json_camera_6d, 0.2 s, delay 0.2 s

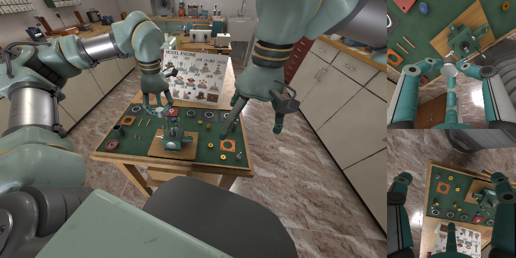R 136 -22 347, 0 68 73, -93 -27 25, 142, tips 0 -82 147, 71 41 147, -71 41 147. L -130 -78 504, -1 67 74, 97 18 -16, 28, tips 0 18 146, 22 -12 146, -20 -11 147. Base. Head 22 47. Camera 533, 0 -68 -74
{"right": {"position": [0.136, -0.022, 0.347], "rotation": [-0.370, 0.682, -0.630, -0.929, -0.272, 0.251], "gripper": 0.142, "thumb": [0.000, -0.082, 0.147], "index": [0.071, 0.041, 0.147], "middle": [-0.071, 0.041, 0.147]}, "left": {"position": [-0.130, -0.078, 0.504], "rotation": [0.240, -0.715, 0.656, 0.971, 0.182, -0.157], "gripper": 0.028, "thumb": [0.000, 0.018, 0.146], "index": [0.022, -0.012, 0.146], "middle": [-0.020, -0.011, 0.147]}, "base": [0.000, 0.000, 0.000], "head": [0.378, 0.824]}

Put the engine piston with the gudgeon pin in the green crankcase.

{"right": {"position": [0.136, -0.022, 0.347], "rotation": [-0.371, 0.683, -0.630, -0.929, -0.272, 0.252], "gripper": 0.142, "thumb": [0.000, -0.082, 0.147], "index": [0.071, 0.041, 0.147], "middle": [-0.071, 0.041, 0.147]}, "left": {"position": [-0.088, -0.048, 0.506], "rotation": [0.112, -0.733, 0.671, 0.994, 0.082, -0.077], "gripper": 0.013, "thumb": [0.000, 0.008, 0.142], "index": [0.008, -0.005, 0.140], "middle": [-0.006, -0.004, 0.141]}, "base": [0.000, 0.000, 0.000], "head": [0.378, 0.824]}
